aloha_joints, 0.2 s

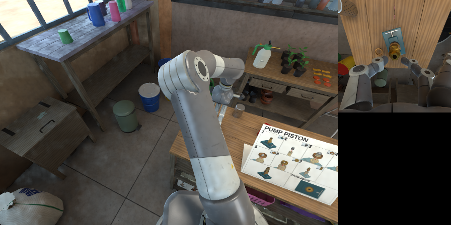R joints -35 49 -60 99 28 73 139, 618 -66 1045, 0 0 -100, -94 34 0, 33, tips 0 -29 176, 30 125 156, 0 27 178, -30 124 157. Torso joints 859. Base. Head 4 50. Camera 17 162 1724, 64 4 -77, 7 -100 0
[-0.615, 0.853, -1.047, 1.726, 0.485, 1.268, 2.422, 0.22, 0.000, -0.029, 0.176, 0.030, 0.125, 0.156, 0.000, 0.027, 0.178, -0.030, 0.124, 0.157, 0.859, 0.000, 0.000, 0.000, 0.070, 0.874]

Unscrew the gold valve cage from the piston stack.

[-0.624, 0.896, -1.069, 1.732, 0.538, 1.271, 2.534, 0.22, 0.000, -0.030, 0.176, 0.030, 0.125, 0.156, 0.000, 0.027, 0.178, -0.030, 0.124, 0.157, 0.859, 0.000, 0.000, 0.000, 0.070, 0.874]
